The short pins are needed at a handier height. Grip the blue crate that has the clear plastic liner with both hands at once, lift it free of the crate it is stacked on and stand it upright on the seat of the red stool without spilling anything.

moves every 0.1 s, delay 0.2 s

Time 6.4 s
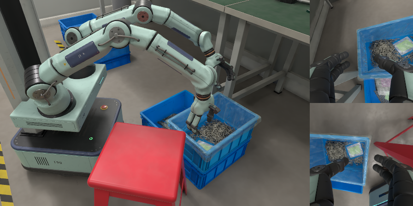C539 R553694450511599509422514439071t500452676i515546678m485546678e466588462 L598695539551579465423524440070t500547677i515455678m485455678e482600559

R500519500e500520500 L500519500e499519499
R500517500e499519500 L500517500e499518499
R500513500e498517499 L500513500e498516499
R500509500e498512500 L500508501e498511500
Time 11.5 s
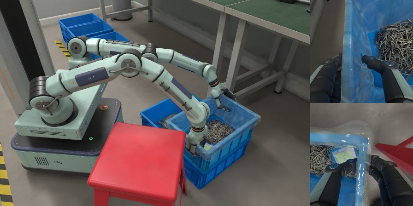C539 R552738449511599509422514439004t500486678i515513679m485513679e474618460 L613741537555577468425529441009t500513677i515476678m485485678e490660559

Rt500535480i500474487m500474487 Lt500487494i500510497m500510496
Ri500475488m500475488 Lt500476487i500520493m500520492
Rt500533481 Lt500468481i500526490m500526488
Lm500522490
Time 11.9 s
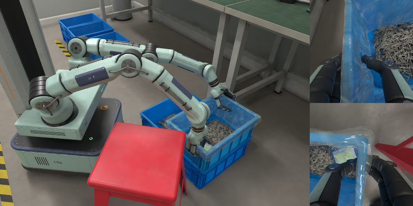C539 R552738449511599509422514439000t500488677i515511678m485511678e474618460 L612741537555577468425529441007t500511677i515477678m485487677e490660559

hold
L502500500
L502500500501499498500t500471483
hold
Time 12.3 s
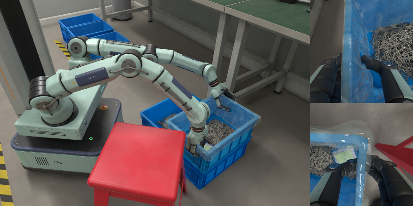C539 R552738449511599509422514439000t500488677i515511678m485511678e474618460 L612741536554578468424528441003t500509676i515479678m485489677e490662560

hold
hold
hold
hold
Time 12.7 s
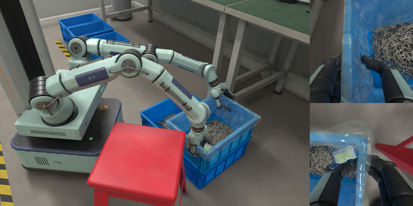C539 R552738449511599508422514439000t500488677i515511678m485511678e474618460 L612741536554578468424528442003t500509676i515479677m485489677e490662560

hold
hold
hold
hold
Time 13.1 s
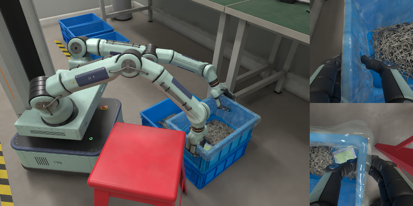C539 R552738448511599508422513439000t500488677i515511678m485511678e474618460 L612741536554578468424528441002t500509676i515479677m485489676e490661560

hold
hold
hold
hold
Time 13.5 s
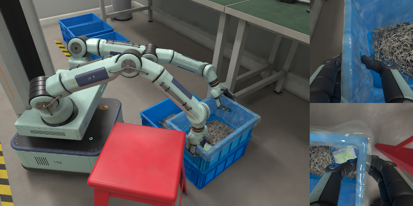C539 R552738448511599508422513439000t500488677i515511678m485511678e474618460 L612741536554578468424528441002t500509676i515479677m485489676e490661559

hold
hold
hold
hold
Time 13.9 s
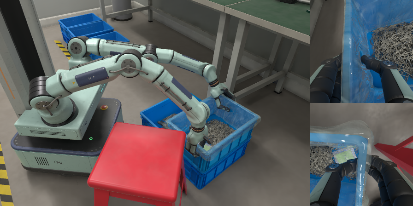C539 R552738448511599508422513439000t500488677i515511678m485511678e474618460 L612741536554578468424528441002t500509676i515479677m485489676e490661559

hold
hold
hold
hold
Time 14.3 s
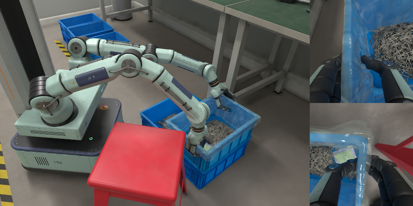C539 R552738448511599508422513439000t500488677i515511678m485511678e474618460 L612741536554578468424528441002t500509676i515479677m485489676e490661559

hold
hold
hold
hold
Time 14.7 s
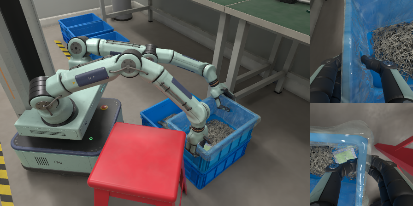C539 R552738448511599508422513439000t500488677i515511678m485511678e474618460 L612741536554578468424528441002t500509676i515479677m485489676e490661559

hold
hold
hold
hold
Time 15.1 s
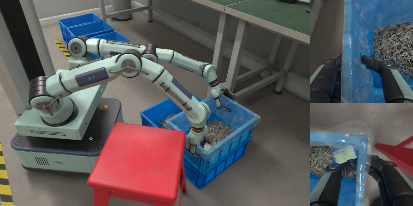C539 R552738448511599508422513439000t500488677i515511678m485511678e474618460 L612741536554578468424528441002t500509676i515479677m485489676e490661559

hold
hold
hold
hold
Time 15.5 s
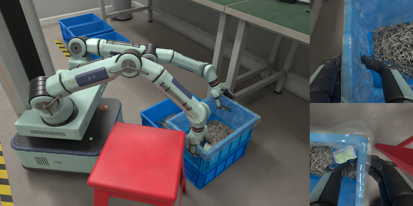C539 R552738448511599508422513439000t500488677i515511678m485511678e474618460 L612741536554578468424528441002t500509676i515479677m485489676e490661559

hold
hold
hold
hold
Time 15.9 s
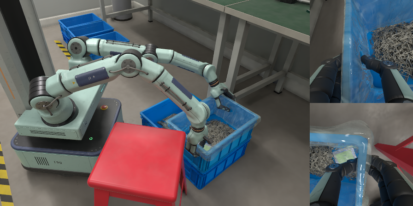C539 R552738448511599508422513438000t500488677i515511678m485511678e474618460 L612741536554578468424528441002t500509676i515479677m485489676e490661559

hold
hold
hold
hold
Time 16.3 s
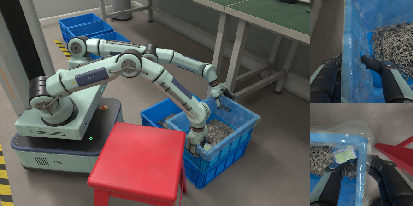C539 R552738448511599508422514438000t500488677i515511678m485511678e474618460 L612741536554578468424528441002t500509676i515479677m485489676e490661559

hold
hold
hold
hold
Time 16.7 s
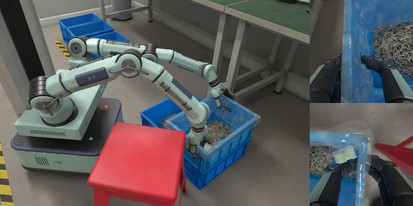C539 R552738448511599508422514438000t500488677i515511678m485511678e474618460 L612741536554578468424528441002t500509676i515479677m485489676e490661559

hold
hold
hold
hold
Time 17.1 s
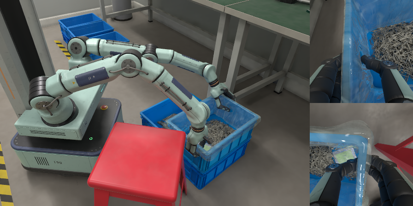C539 R552738448511599508422514438000t500488677i515511678m485511678e474618460 L612741536554578468424528441002t500509676i515479677m485489676e490661559

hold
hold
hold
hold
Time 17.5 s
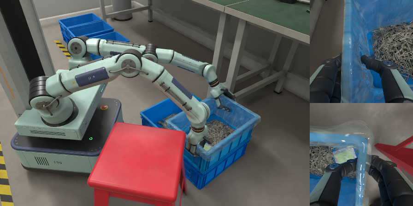C539 R552738448511599508422514438000t500488677i515511678m485511678e474618460 L612741536554578468424528441002t500509676i515479677m485489676e490661559

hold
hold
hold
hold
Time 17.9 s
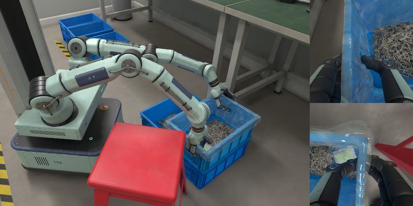C539 R552738448511599508422514438000t500488677i515511678m485511678e474618460 L612741536554578468424528441002t500509676i515479677m485489676e490661559

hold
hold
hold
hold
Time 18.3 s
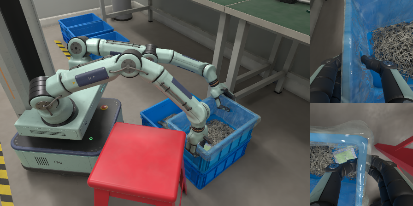C539 R552738448511599508422514438000t500488677i515511678m485511678e474618460 L612741536554578468424528441002t500509676i515479677m485489676e490661559

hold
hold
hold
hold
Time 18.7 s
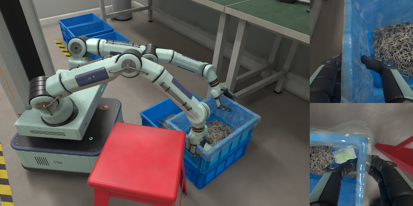C539 R552738448511599508422514438000t500488677i515511678m485511678e474618460 L612741536554578468424528441002t500509676i515479677m485489676e490661559

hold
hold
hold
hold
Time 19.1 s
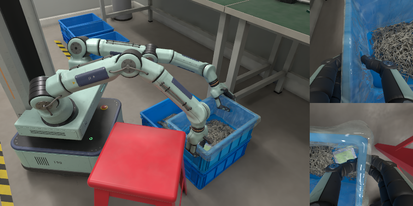C539 R552738448511599508422514438000t500488677i515511678m485511678e474618460 L612741536554578468424528441002t500509676i515479677m485489676e490661559

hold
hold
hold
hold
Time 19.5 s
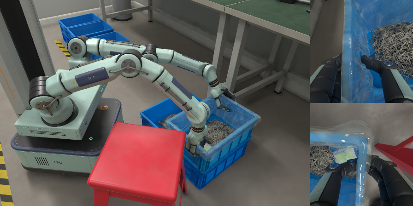C539 R552738448511599508422514438000t500488677i515511678m485511678e474618460 L612741536554578468424528441002t500509676i515479677m485489676e490661559

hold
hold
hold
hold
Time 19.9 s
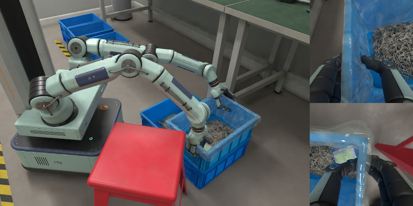C539 R552738448511599508422514438000t500488677i515511678m485511678e474618460 L612741536554578468424528441002t500509676i515479677m485489676e490661559

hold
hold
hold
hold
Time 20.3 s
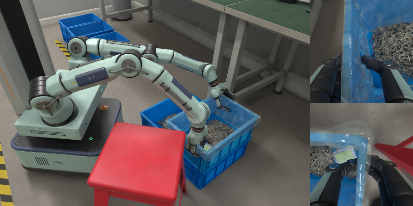C539 R552738448511599508422514438000t500488677i515511678m485511678e474618460 L612741536554578468424528441002t500509676i515479677m485489676e490661559

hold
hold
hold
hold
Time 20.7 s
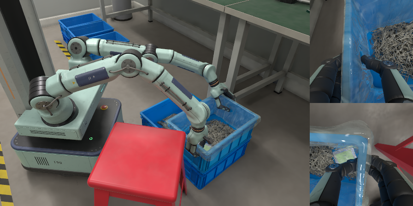C539 R552738448511599508422514438000t500488677i515511678m485511678e474618460 L612741536554578468424528441002t500509676i515479677m485489676e490661559

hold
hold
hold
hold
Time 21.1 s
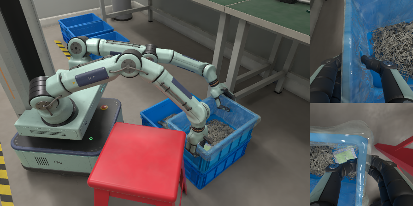C539 R552738448511599508422514438000t500488677i515511678m485511678e474618460 L612741536554578468424528441002t500509676i515479677m485489676e490661559

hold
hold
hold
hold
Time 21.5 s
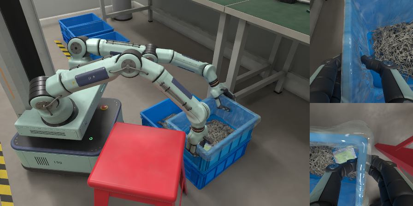C539 R552738448511599508422514438000t500488677i515511678m485511678e474618460 L612741536554578468424528441002t500509676i515479677m485489676e490661559

R500496501 L502497500
R500493501 L501494499
R500488501 L500488498
R501482501 L500483498
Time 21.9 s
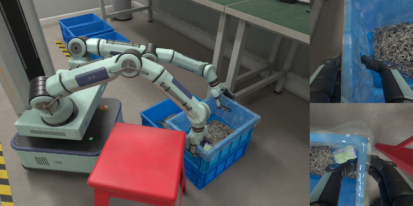C539 R552738448510599508422513439000t500488677i515511678m485511678e474618460 L612741536554578468424528441002t500509676i515479677m485489677e490660559

R502477501 L501477497
R503474500 L504472497
R502471500 L504471497
R502475501 L503478498
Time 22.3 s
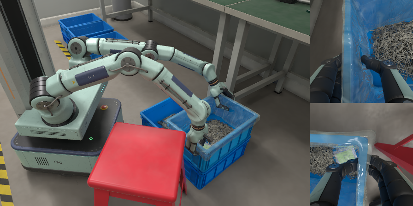C539 R552735449510599508422513439001t500490677i515513679m485513679e473616461 L611739537553578468424527441002t500509676i515479678m485489677e490655558

Rm500473486 L500482500
R500492501
L500489499
R501491500
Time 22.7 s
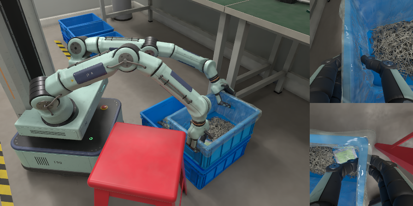C539 R552729449510599508422513439001t500490677i515512679m485513679e471612461 L611734536554578468425528441002t500509676i515479678m485489677e490650558

hold
hold
hold
hold
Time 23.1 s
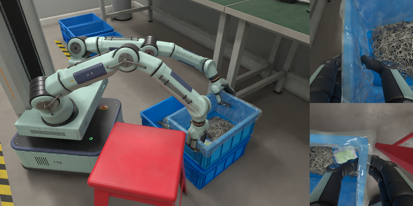C539 R552729449510599508422513439001t500490677i515513679m485513679e471612461 L611733536554578468425528441002t500509676i515479678m485489677e490648558

hold
hold
hold
hold
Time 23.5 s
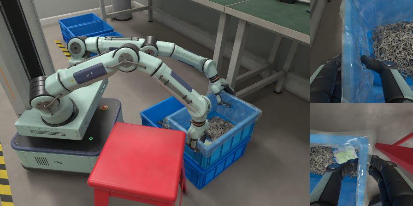C539 R552729449510599508422513439001t500490677i515513679m485513679e471612461 L611733536554578468425528441002t500509676i515479678m485489677e490648558

hold
hold
hold
hold
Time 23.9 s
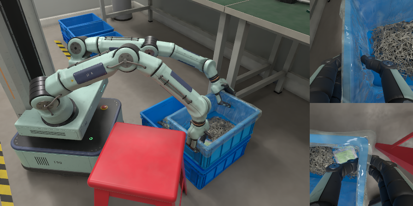C539 R552729449510599508422513439001t500490677i515513679m485513679e471612461 L611733536554578468425528441002t500509676i515479678m485489677e490648558

hold
R501487500502500501500 L501485499503500499500
R500481500504500502500 L500478499505500500500
R499473501504500501500 L499468499504501500500m500522489
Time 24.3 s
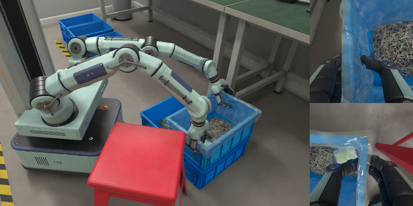C539 R552730449510599508422513439001t500490677i515513679m485513679e471612461 L611734536554578468425528440002t500509676i515479678m485489678e490649558

R497466502503500500500 L497461500503501499500i500524490
R494462504 L494460503
R491459505 L490461504
R489453506 L488455506e490451493
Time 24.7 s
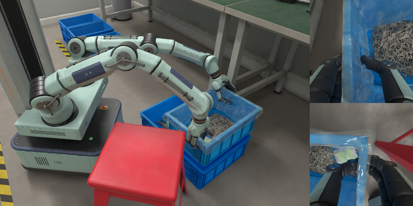C539 R550722449508599512422514439001t500490677i515513679m485513680e470610459 L610725536552580471424528441002t500508676i515479678m485488678e489644556

R488447508 L488447508
R487441510 L487440510t500471483
R487438511 L486437511
R486438511 L485438511m500523488
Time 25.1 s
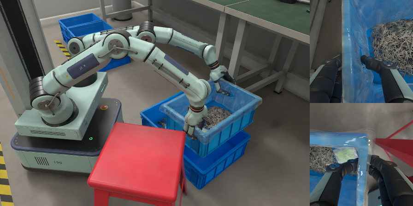C539 R546705451508599512422514439001t500490677i515513679m485513680e463598461 L606709538552580471424528441002t500508676i515479678m485488678e486627554

R485440510 L485439510
R484440509 L484439509
R483439507 L483439507
R482439504501500501500 L481440504
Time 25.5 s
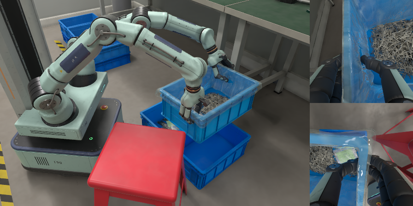C539 R540683455508599512422514439001t500490677i515513679m485513680e453585463 L600687542552580471424528441002t500508676i515479678m485488678e479608555

R480440501 L480440501
R479442497 L478442497
R477444494 L476444494e474468491
R475448489 L475448490e472470489
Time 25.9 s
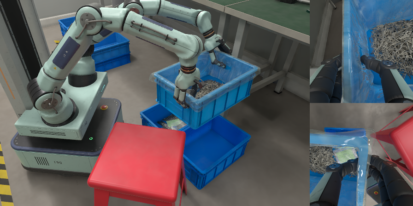C539 R533661456508599512422513439001t500490677i515513679m485513680e443575462 L593665544552581471424528442002t500508676i515479678m485488678e471594556

R474454485 L474454485e472472490
R473460480 L473461480
R471464475 L471465475
R469468469 L469468470
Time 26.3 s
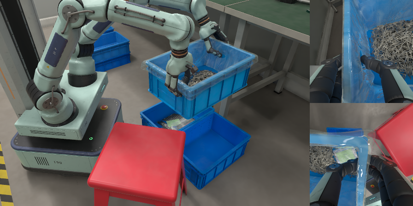C539 R522642450508599512422514439001t500490677i515513679m485513680e428565456 L582645538552581471424528442002t500508676i515478678m485488678e457579551

R468471464 L468471465
R467476461 L467476462
R467481458 L466481459
R467486456 L466486457
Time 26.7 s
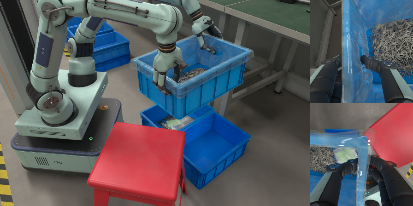C539 R511633438508599512422514439001t500490677i515513679m485513680e419560449 L571636525552580471424528441002t500508676i515479678m485488678e447572547

R468489455 L467489456
R468492455 L468492455e473494474
R469495454 L469494455
R470497454 L469496454
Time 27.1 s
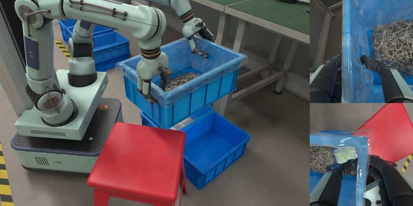C539 R498629419508599512422514439001t500490677i515513679m485513680e408558438 L558633507552581471424528441002t500508676i515479678m485488678e435567540

R470498454 L470497455
R470499454 L470499455
R471501453 L470501454
R471502453 L471501454
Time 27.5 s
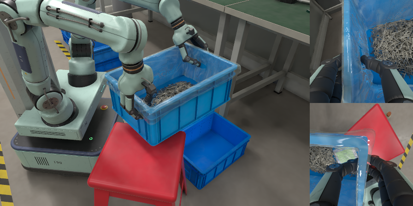C539 R486630400508599512422514439001t500490677i515513679m485513680e399558428 L546634487552580471424528442002t500508676i515479678m485488678e425566529

R471502454 L471501455
R471502454 L471502455
R472502454 L471502455e478512470
R472503455 L471503456e478513470
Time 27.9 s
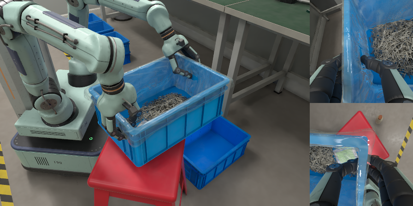C539 R474633380508599512422514439001t500490677i515513679m485513680e395559422 L534637467552581471424528442002t500508676i515479678m485488678e416568519

R473502457 L472502458
R475502461 L475501462
R478501465 L477501466
R481501472 L481500472
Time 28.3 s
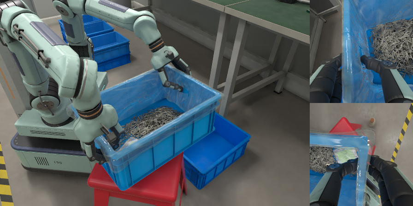C539 R463636361508599512422514439001t500490677i515513679m485513680e398560419 L523640448552581471424528442002t500508676i515479678m485488678e408573507

R484501478 L484500478
R489504485 L489503486
R493507491 L492506493
R497509497 L496509499
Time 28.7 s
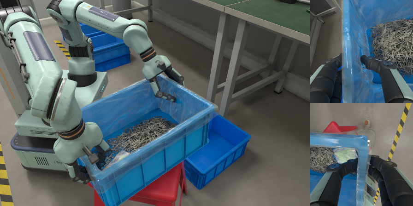C539 R456640348508599512422514439001t500490677i515513679m485513680e403563415 L516643435552580471424528442002t500508676i515479678m485488678e403579499

R499509501 L499508502
R500507503 L500507504
R500506503 L499506504
R499505503 L498505504
